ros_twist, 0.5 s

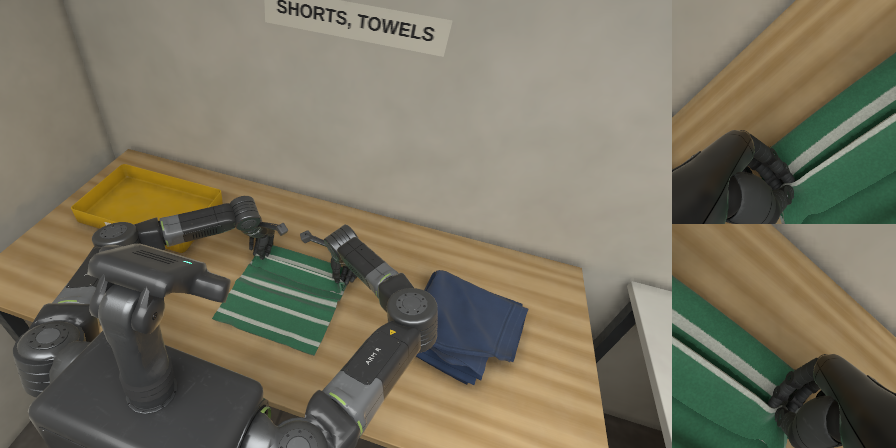R 611 -107 27, -25 -1 -97, 97 1 -25, 0, tips 15 49 121, 26 57 125, 4 59 126, -13 52 122, -27 53 109. L 609 131 27, -25 0 -97, -97 -1 25, 0, tips 15 -47 121, 20 -60 126, 4 -57 125, -12 -51 122, -28 -54 109. Base. Camera -166 -300 1010, 70 19 -69, 33 -94 8

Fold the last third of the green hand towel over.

right_twist: {linear: {x: 0.021, y: 0.000, z: -0.003}, angular: {x: 0.00, y: 0.00, z: 0.00}}
right_gripper: {position: 0.000}
right_thumb: {thumb_x: 0.000, thumb_y: 0.000, thumb_z: 0.000}
right_index: {index_x: 0.000, index_y: 0.000, index_z: 0.000}
right_middle: {middle_x: 0.000, middle_y: 0.000, middle_z: 0.000}
right_ring: {ring_x: 0.000, ring_y: 0.000, ring_z: 0.000}
right_little: {little_x: 0.000, little_y: 0.000, little_z: 0.000}
left_twist: {linear: {x: 0.022, y: 0.000, z: -0.003}, angular: {x: 0.00, y: 0.00, z: 0.00}}
left_gripper: {position: 0.000}
left_thumb: {thumb_x: 0.000, thumb_y: 0.000, thumb_z: 0.000}
left_index: {index_x: 0.000, index_y: 0.000, index_z: 0.000}
left_middle: {middle_x: 0.000, middle_y: 0.000, middle_z: 0.000}
left_ring: {ring_x: 0.000, ring_y: 0.000, ring_z: 0.000}
left_little: {little_x: 0.000, little_y: 0.000, little_z: 0.000}
cmd_vel: {linear: {x: 0.000, y: 0.000}, angular: {z: 0.000}}
